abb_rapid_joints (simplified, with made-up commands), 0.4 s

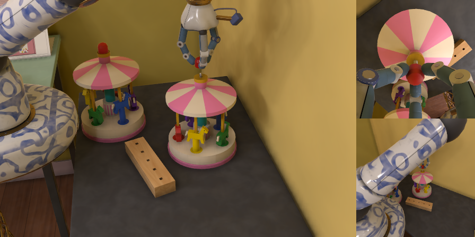R joints 41 57 80 91 -56 81 -165, 552 43 271, 0 0 -100, -88 -48 0, 21, tips 0 -19 146, 16 9 146, -17 9 146. Torso joints 572. Base. Camera 339 -945 759, 12 83 -55, 98 -18 -4
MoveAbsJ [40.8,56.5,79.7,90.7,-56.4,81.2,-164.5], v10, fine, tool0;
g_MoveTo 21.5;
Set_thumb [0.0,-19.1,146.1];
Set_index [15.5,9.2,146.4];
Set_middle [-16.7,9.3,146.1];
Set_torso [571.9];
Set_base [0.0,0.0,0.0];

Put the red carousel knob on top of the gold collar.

MoveAbsJ [40.8,57.6,78.3,92.1,-57.6,79.1,-163.8], v50, fine, tool0;
g_MoveTo 6.5;
Set_thumb [0.0,-11.3,143.0];
Set_index [4.5,3.4,141.1];
Set_middle [-6.5,3.9,141.7];
Set_base [-0.1,0.0,0.0];
